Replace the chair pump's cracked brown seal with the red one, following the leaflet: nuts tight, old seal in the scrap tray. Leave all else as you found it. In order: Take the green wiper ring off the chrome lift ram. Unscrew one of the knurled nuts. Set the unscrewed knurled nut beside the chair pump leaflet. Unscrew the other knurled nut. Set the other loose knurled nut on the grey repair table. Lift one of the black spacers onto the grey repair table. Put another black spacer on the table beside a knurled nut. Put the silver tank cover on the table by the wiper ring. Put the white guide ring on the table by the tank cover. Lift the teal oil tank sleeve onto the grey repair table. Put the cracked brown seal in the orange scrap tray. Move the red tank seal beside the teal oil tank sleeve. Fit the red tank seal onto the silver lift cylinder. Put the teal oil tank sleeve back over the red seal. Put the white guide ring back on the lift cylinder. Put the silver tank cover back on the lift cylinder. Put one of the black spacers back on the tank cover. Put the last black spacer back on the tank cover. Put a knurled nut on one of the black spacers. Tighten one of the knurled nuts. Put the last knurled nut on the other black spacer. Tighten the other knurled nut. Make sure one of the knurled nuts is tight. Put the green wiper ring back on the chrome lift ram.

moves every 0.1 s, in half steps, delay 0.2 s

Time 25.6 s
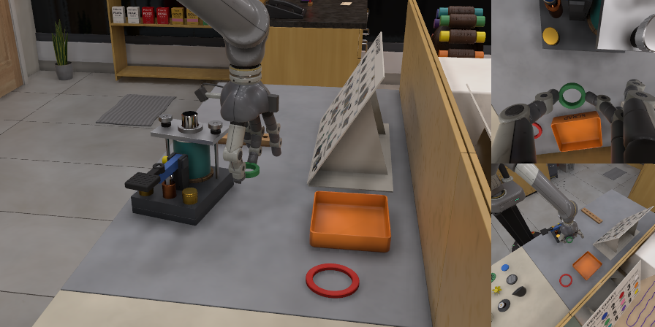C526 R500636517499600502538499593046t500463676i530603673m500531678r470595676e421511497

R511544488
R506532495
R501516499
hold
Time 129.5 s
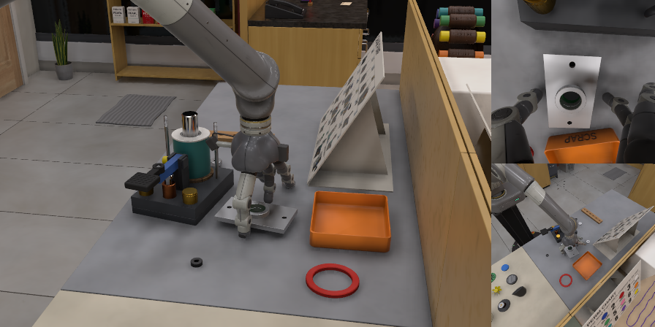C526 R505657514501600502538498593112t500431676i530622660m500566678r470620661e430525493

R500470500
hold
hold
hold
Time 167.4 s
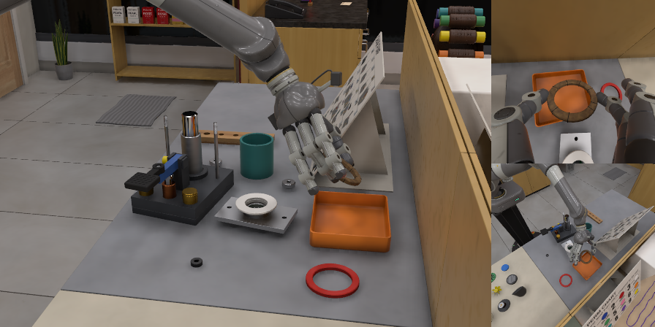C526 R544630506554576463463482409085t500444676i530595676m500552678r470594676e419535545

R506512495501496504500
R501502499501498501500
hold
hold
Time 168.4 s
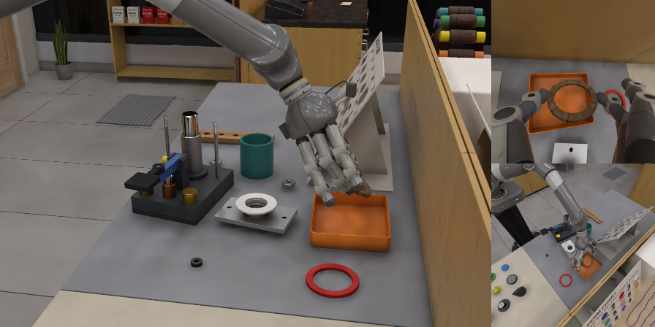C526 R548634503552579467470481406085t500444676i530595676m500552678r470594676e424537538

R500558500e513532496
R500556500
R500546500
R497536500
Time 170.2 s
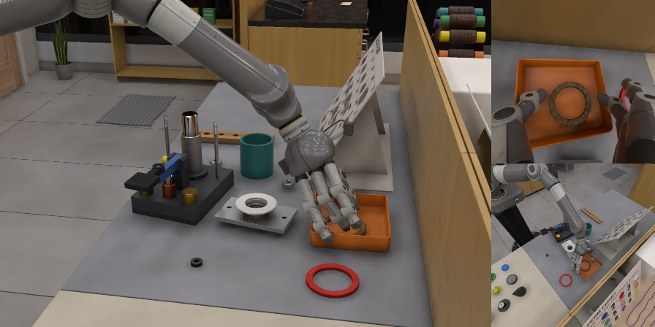C526 R548653503552579467470481406094t500439676i530595676m500556678r470595676e428549538

R500478500t500497500i500516489r500516489
R500458500i500514490r500514490
R499440499t500499499i500510492r500511492
R499434499i500506495
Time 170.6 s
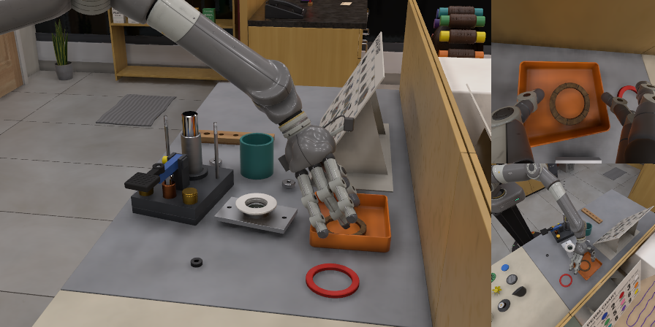C526 R548650503553579467470481406107t500434676i530616664m500564678r470616664e427547538

R500442500r500502498
R500460500
R500484500
hold
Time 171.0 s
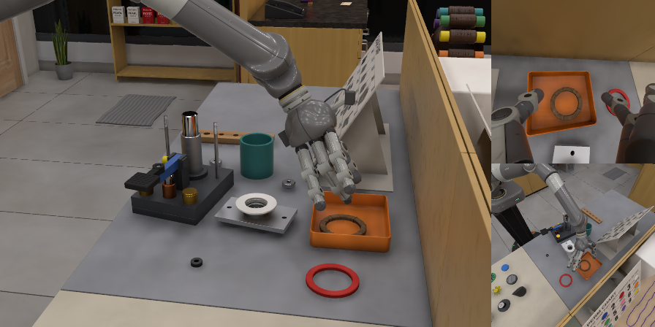C526 R548637503553579467470481406108t500433676i530625657m500564678r470624658e425538537

hold
hold
R496500493500490503500t500509500m500491500
R494504484501482507500t500513500m500488500
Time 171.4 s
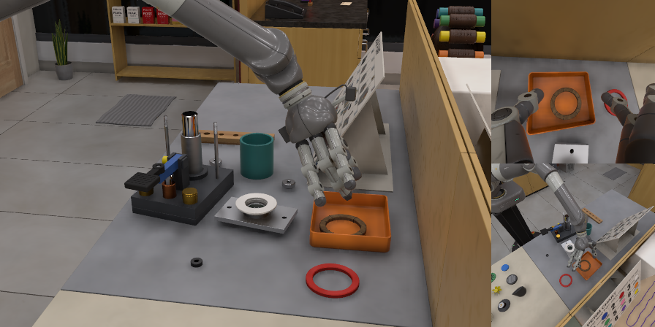C526 R548636503552579467470481406108t500433675i530625657m500564678r470624657e424537537

R490506474502476509500m500488500
R489506473504470507500m500488498
R489504475505468509500t500504500m500488492
R489504475504468510500t500505500m500488488
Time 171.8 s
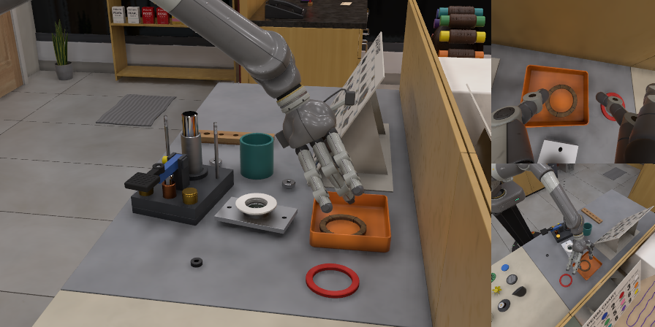C526 R547637500553581475486480403085t500444675i530625657m500552678r470624657e425532530

R490506474501468510500t500508497m500487485
R490506474501468510500t500512490m500489490
R490506474504470510500t500512486m500490495
R490504474504470510500t500513485m500491498
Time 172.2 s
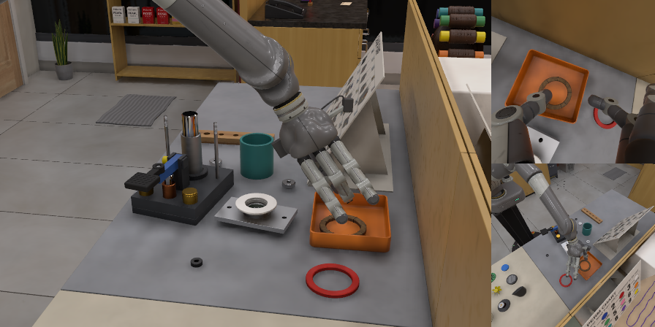C526 R545638495552585487508480402064t500449675i530625657m500537665r470624657e427524512

R490504474501470510500t500510490m500494499
R490506474501470510500t500507496m500496500
R489508475501468510500t500505499m500498500
R490506474498468510500t500504501
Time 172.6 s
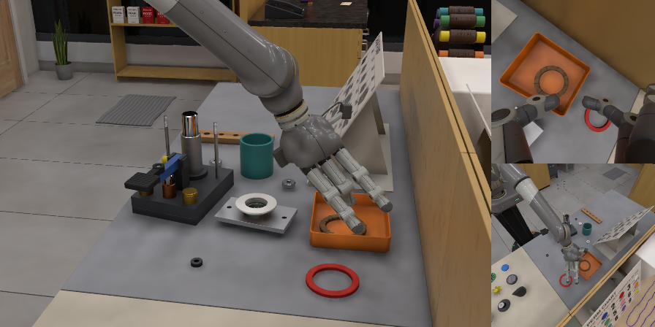C526 R542640489546589500535482408035t500467658i530625657m500525660r470624657e428522494

R490506474498470510500t500504501
R489506475498470510500t500504501
R490508474498470510500t500505499i500498502m500496498r500498502
R491506475497470508500t500502500i500500499m500499500r500501500
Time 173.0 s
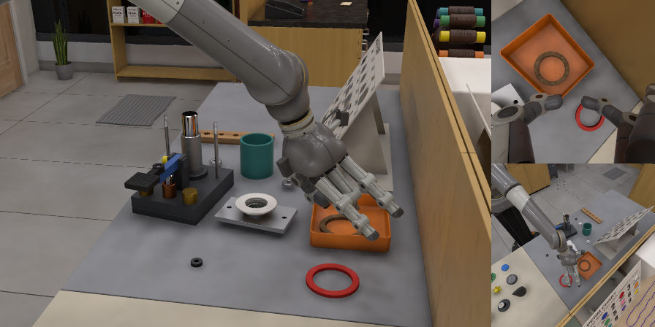C526 R539641484538592509557484420029t500472658i530625657m500524660r470624657e429525481

R490508477497470508500t500501499i500499501m500497499r500499501
R490506477495470507500t500500501i500501499m500502501r500501499
R490508474494472508500
R491508475494472508500
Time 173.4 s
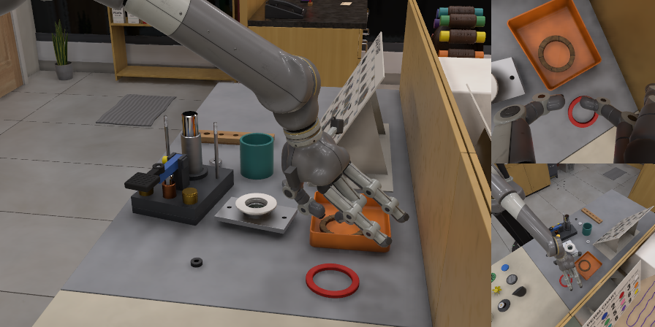C526 R537643478529595514576486436024t500474657i530624657m500521659r470623658e430530474

R491506478494470508500
R490506477494470508500
R490506477493470507500
R490508477491470505500
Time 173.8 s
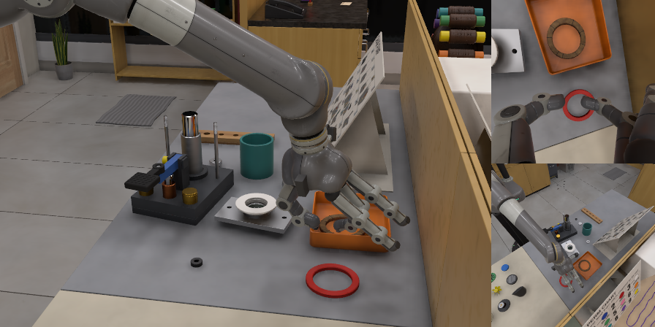C526 R535644473520597515589488456026t500474658i530625657m500523660r470623659e431535470

R490508477493472504500
R490508477493472504500
R490508477491470505500
R490508480491470505500
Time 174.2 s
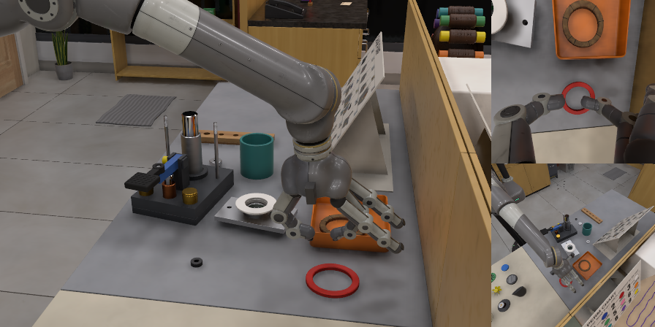C526 R532646468513598513597490478026t500474658i530625657m500523660r470623659e432540468

R490510480491472505500
R491508478490472504500
R490510480490470501500
R488512481491472502500
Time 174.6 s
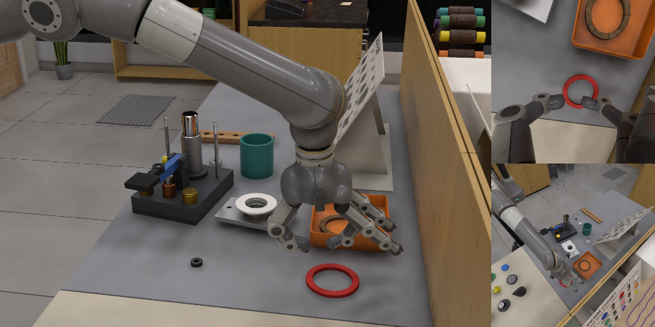C526 R530648463507599509600493502026t500474658i530625657m500523660r470623659e433543468

R492512483491476502500
R496512487493478501500
R495512491494482500500
R496508496494488500500
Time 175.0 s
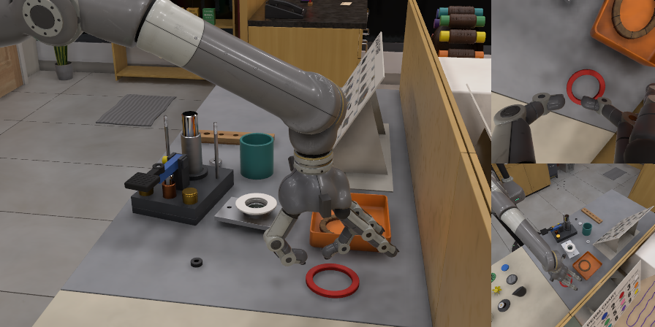C526 R528651459505600504597494523026t500474658i530625657m500523660r470623659e434545467

hold
R500500500
R499500499500500500500
hold
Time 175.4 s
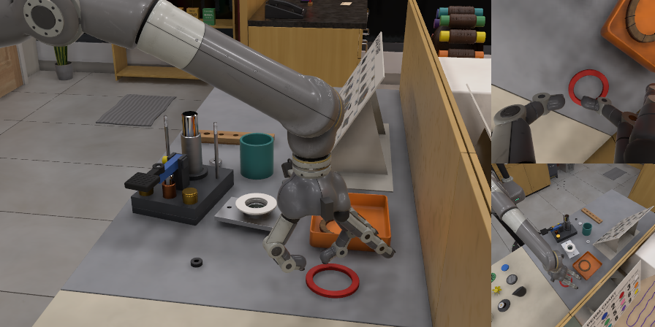C526 R527652458505600501595495531026t500474658i530625657m500523660r470623659e434545468

hold
hold
R500518500
R499536499
R499542499
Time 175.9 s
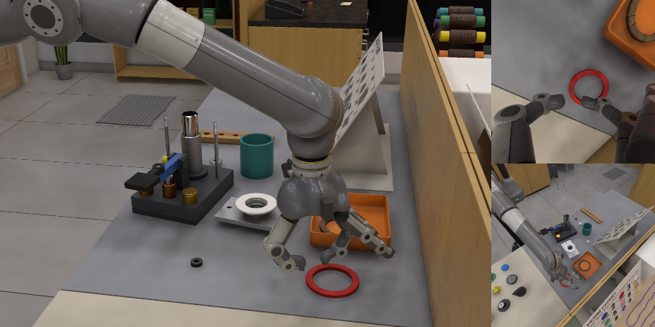C526 R527652458505600501595495531026t500474658i530625657m500523660r470623659e434545468

R500536500
R500526500
R500518500
R500510500
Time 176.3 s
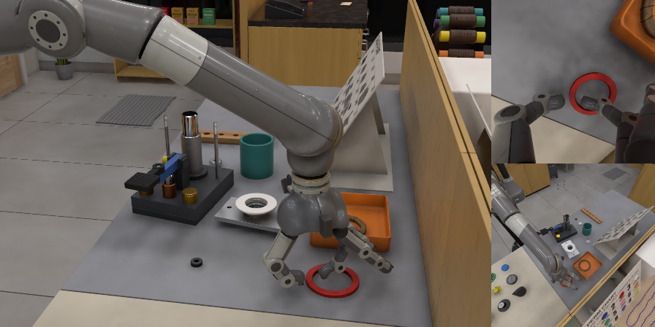C526 R527660457504600501595495531026t500474658i530625657m500523660r470623659e435550468

R500502500
hold
hold
Rt500505500m500495500
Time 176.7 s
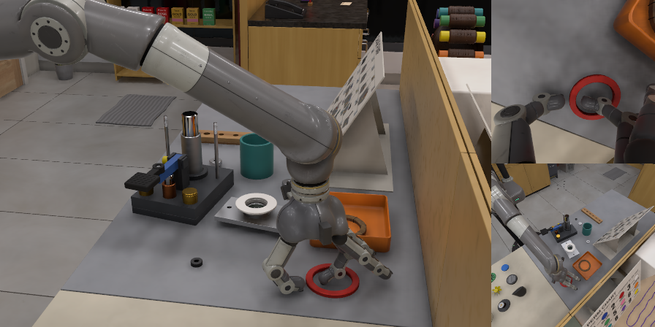C526 R527663457504600501595495531026t500474658i530625657m500523660r470623659e435552468

hold
Rt500505500m500495500
Rt500504500m500495500
Rm500495500
Rt500503500m500495500
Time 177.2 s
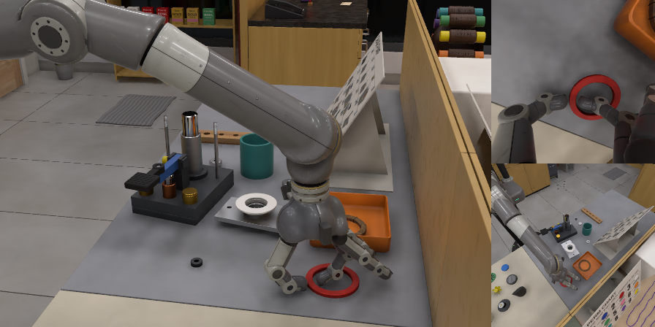C526 R527663457505600501595495531016t500479658i530625657m500518660r470623659e435552468

Rt500504500m500495500
Rt500504500m500495500
Rt500504500m500498500
Rt500500499i500499501m500498499r500501499
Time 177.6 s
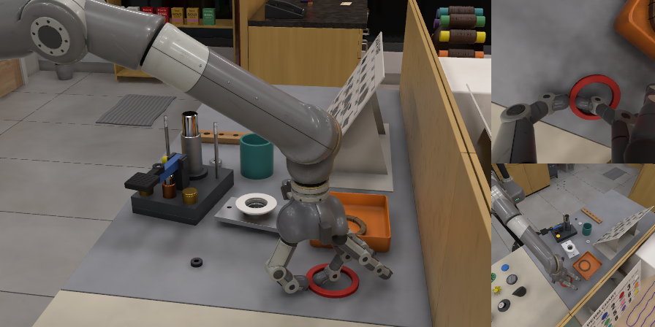C526 R527663457505600501595495531007t500483658i530625657m500513660r470623659e435552468

Rt500502498i500495504m500495497r500499501
Ri500493506r500496503
Rt500503498i500492506m500494497r500495504
Ri500492506r500496504
Ri500492506r500494505
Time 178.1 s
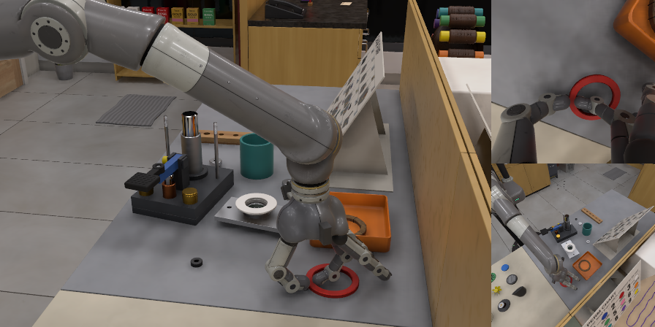C526 R527663458505600501595495531006t500483658i530619661m500512660r470620661e435552468

Ri500493505r500496503
Rr500498501
R500498500
R500496500
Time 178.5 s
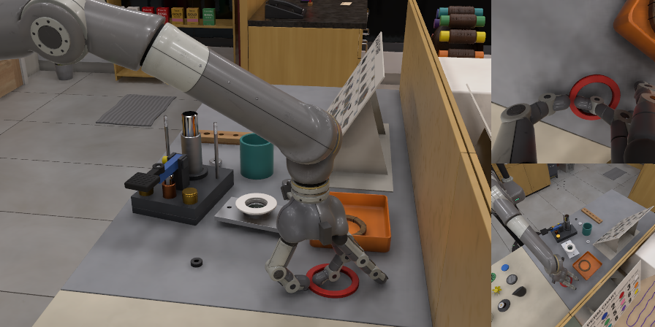C526 R527663458505600501595495531005t500483658i530611668m500512660r470613667e435552468

R500494500
R500492500
R500488500
R500486500
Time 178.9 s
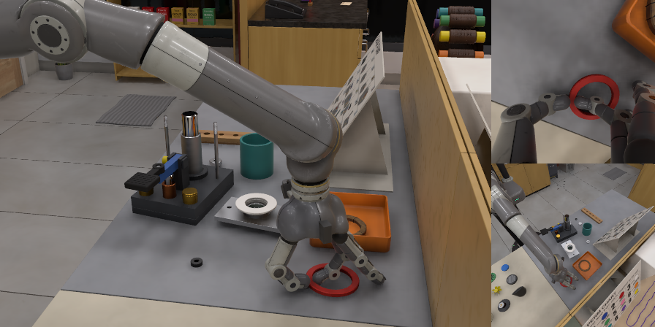C526 R527662458505600501595495531005t500483658i530609669m500512660r470609669e435551467

R499484499i500498501m500493497r500505496
R499480499t500504498i500496502m500493496r500504497e493486493
R500480500i500494503m500492495r500502498
R500486500t500505498i500492504m500491495r500501499
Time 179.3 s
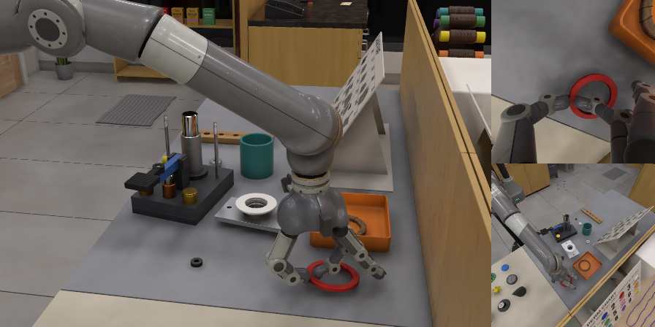C526 R527659457505600501595495531005t500483658i530608670m500512661r470609669e435549468

R500494503i500492504r500501499
hold
R500498500i500496502r500503498
hold
